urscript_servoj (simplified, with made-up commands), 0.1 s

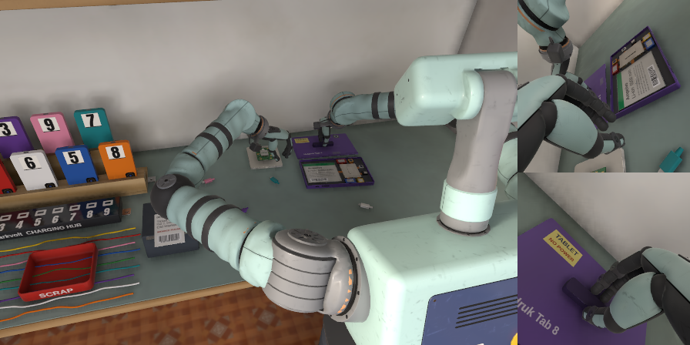R joints 113 33 -103 64 91 -62 90, 723 -61 21, 0 0 -100, 99 -10 0, 16, tips 13 25 104, 19 53 106, 4 54 105. L joints 81 58 -52 86 128 -69 -20, 610 117 71, 4 -17 -99, -24 96 -17, 14, tips 13 -26 105, 18 -53 106, 4 -52 105. Torso joints 128. Base. Camera -176 375 683, 75 -18 -63, -23 -97 1
right: servoj([1.9802, 0.5797, -1.8048, 1.1157, 1.5890, -1.0848, 1.5752])
right: rq_move(206)
right: set_thumb([0.013, 0.025, 0.104])
right: set_index([0.019, 0.053, 0.106])
right: set_middle([0.004, 0.054, 0.105])
left: servoj([1.4097, 1.0162, -0.9018, 1.5041, 2.2357, -1.2074, -0.3506])
left: rq_move(212)
left: set_thumb([0.013, -0.026, 0.105])
left: set_index([0.018, -0.053, 0.106])
left: set_middle([0.004, -0.052, 0.105])
set_torso([0.128])
set_base([0.000, 0.000, 0.0000])

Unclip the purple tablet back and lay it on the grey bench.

right: servoj([1.9966, 0.5914, -1.7936, 1.1240, 1.6091, -1.1068, 1.5670])
right: rq_move(173)
right: set_thumb([0.013, 0.018, 0.104])
right: set_index([0.019, 0.060, 0.106])
right: set_middle([0.004, 0.060, 0.105])
left: rq_move(213)
left: set_middle([0.004, -0.052, 0.106])
